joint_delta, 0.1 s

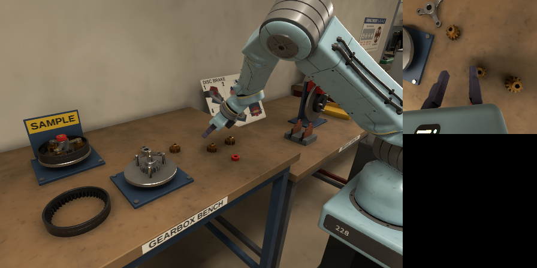R joints 29 49 -65 124 -51 -60 -90, 223 -508 91, 31 -55 -77, -87 -49 0, 40. Torso joints 515. Base. Camera 741 65 431, -58 -70 -42, -77 64 1

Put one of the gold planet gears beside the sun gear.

R556514508522538478469500 B500500500
